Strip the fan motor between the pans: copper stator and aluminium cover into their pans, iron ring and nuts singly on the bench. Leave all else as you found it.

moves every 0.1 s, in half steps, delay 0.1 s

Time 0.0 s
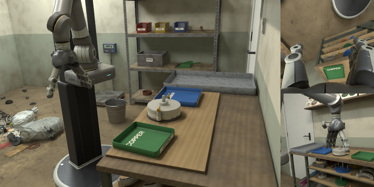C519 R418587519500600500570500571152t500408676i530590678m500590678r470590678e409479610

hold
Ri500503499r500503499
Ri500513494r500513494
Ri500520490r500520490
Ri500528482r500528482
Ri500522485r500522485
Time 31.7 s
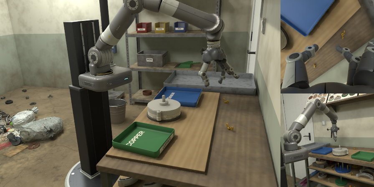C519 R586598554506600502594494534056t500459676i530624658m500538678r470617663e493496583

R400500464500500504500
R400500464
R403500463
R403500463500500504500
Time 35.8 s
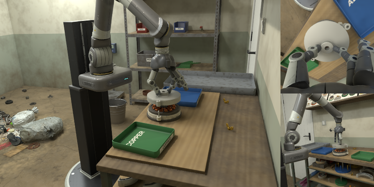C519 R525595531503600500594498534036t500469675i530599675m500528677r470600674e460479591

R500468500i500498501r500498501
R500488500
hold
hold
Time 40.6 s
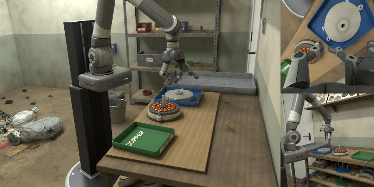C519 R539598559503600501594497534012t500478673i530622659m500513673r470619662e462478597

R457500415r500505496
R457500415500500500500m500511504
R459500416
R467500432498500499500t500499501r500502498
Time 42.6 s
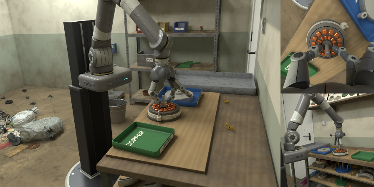C519 R525611531503600501594497534029t500473676i530625657m500525678r470623659e465482583

Rt500505500
Rt500505500m500494500
Rt500505500m500494500
Rt500505500m500494500
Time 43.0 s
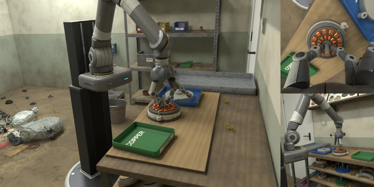C519 R525611531503600501594497534014t500479676i530625657m500517679r470622660e465482583

Rt500505500m500494500
Rt500501500m500498499
Rt500511496i500498502m500482492r500501499
Rt500521489i500494505m500466481r500498502
Rt500530484i500491508m500456471r500494505
Ri500492507m500457473r500492506
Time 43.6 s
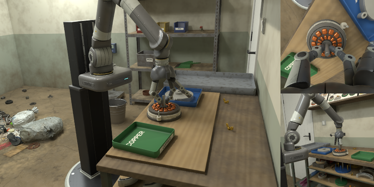C519 R526612531503600501594497534008t500482675i530621660m500514678r470620661e465482583

R500496500i500492506m500456473r500491507
R500488500i500492506r500493505
R500478500i500493505r500493505
R500464500r500496503
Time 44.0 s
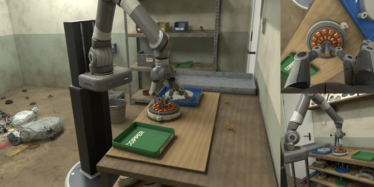C519 R525611531503600501594497534008t500483675i530609669m500514678r470611668e464482584

R500452500
R500440500
R500442500
R500456500
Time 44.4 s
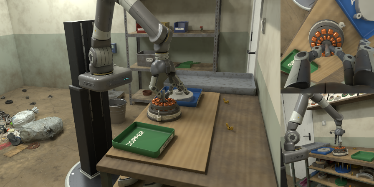C519 R526602531503600501594497534008t500483675i530606671m500514678r470608670e461480588

R500470500
R500482500
hold
hold
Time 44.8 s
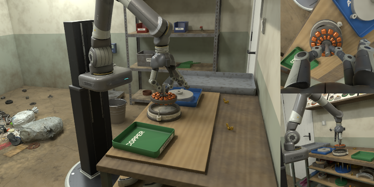C519 R526597531503600501594497534008t500483675i530606671m500514678r470608670e461479589

R493492490
R489492480
R483492464
R480492452
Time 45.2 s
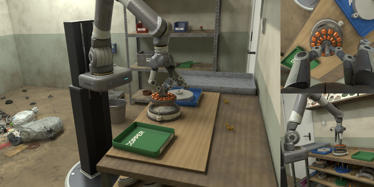C519 R524597528503600501594497534008t500483675i530606671m500514678r470608670e461480587

R474494440
R469492429e497514459
R465492418
R462492408
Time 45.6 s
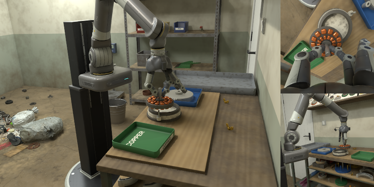C519 R518597513503600501594497534008t500483675i530606671m500514678r470608670e460483579

R460492405
R460492405
R460490405
R460492405
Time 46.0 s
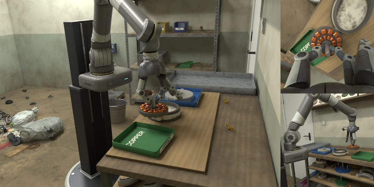C519 R508597489503600502594496534008t500483675i530606671m500514678r470608671e460489566

R460500409
R465512418
R477532444
R489550471
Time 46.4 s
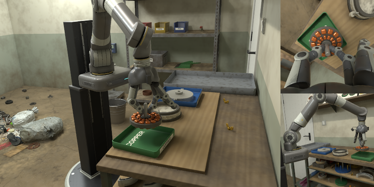C519 R501601472503600502594496534008t500483675i530606671m500514678r470608671e460498554

R497550492
R497540501
R500526504
R500514504
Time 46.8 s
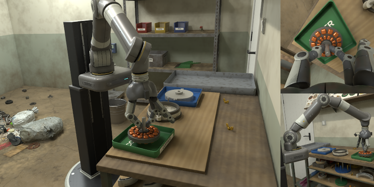C519 R500614470503600501594497534008t500483675i530606671m500514678r470608671e461502550

R501502503
hold
hold
R499500502t500519491i500501499m500465482r500499500
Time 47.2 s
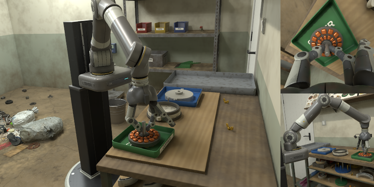C519 R500615470504600501594496534008t500483675i530606672m500514678r470608671e461502550

Rt500502503i500499500m500490497r500495503
Rt500466510i500493504m500523507r500495503
Rt500439505i500490504m500554506r500493503
Rt500434499i500495502m500563503r500490503
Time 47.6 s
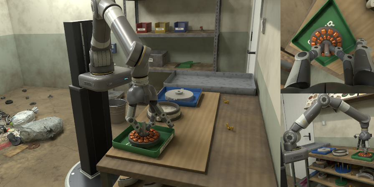C519 R500615470503600501594497534049t500460684i530596677m500532685r470599676e461502550

Ri500498500m500556495
Rt500473493i500502498
Rt500486495i500500499m500518494r500500499
Rt500490496i500504497
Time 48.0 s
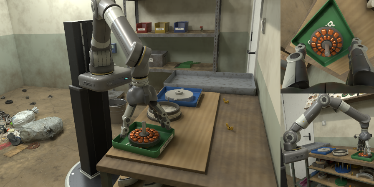C519 R500615470503600501594497534151t500412678i530587682m500587680r470590678e461502550

R500486500i500505497
R500462500t500497498
R507446514
R517444541
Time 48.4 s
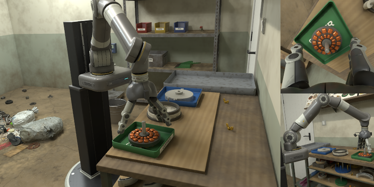C519 R501606472503600501594497534152t500407676i530585682m500591678r470590678e460500553

R526456564
R533478583
R538494590
R538500592501500503500
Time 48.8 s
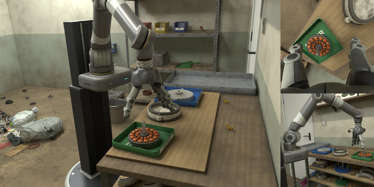C519 R508602488503600500594497534152t500407675i530585682m500591678r470591678e461490565

R538498592
R536496591
R536498591
R538498592
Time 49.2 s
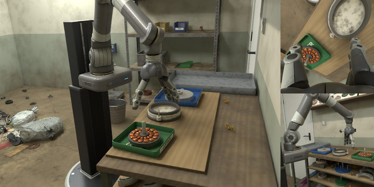C519 R516602509502600500594498534152t500407675i530585682m500591678r470591678e461484577

R538498592
R536500591501500503500
R530508575
R519520546
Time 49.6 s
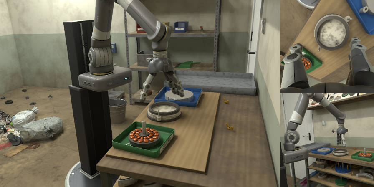C519 R524602528501600500594499534152t500407675i530585682m500591678r470591678e462481586

R508520521
R503510508
hold
hold
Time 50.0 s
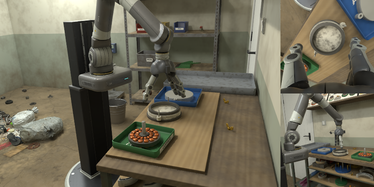C519 R525605531501600500594499534152t500407675i530585682m500591678r470591678e463481586

R499500497
hold
R500504500
R500520500
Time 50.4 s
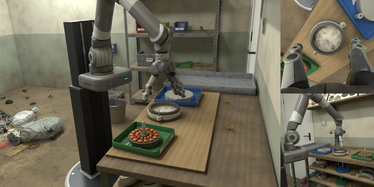C519 R525605531501600501594499534152t500407675i530585682m500591678r470591678e463481585

R500538500
R500548500
R500550500
R500540500
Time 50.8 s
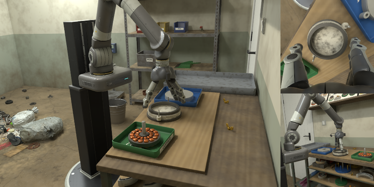C519 R525615531501600501594499534152t500407675i530585682m500591678r470591678e466484581

R500526500
R499510502
hold
hold
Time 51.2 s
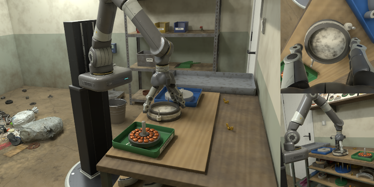C519 R525619531501600501594499534152t500407675i530585682m500591678r470591678e467485579

Rt500505501i500501496m500496500r500496500
Rt500513501i500493496m500488500r500488500
Rt500512500m500488500
Rt500505500m500499500r500496500
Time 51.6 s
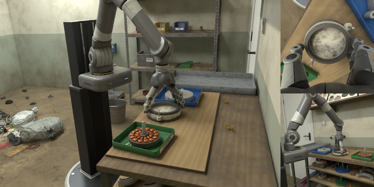C519 R525619531501600500594499534144t500416676i530579679m500583677r470579678e467485579

R500500500t500498500i500506499m500499501
Rt500510504i500498502m500492503r500496502
Rt500524506i500490503m500484503r500487503
Rt500536505i500482504m500479504r500481503
Rm500479504
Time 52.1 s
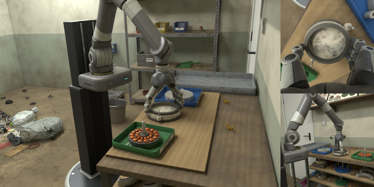C519 R525619531501600500594499534141t500418678i530577680m500583678r470577679e467485579

Rt500535504i500486502m500478504r500483502
Rt500534504
Rt500533504r500484502
R500500500t500531503i500487502m500479503r500485502
R500492500t500529503i500488502r500486502
R500482500t500528504i500489502m500480504
R501474498t500526504i500490502m500481504r500487502
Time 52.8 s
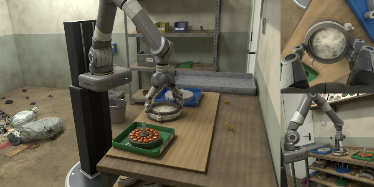C519 R525618531501600501594499534141t500418677i530577680m500583678r470577679e467484580

R501468498t500524504i500492502m500483504r500489502
R500452500t500522504r500490502
R500442500t500521504i500493501m500484503
R498444499t500520504r500490502
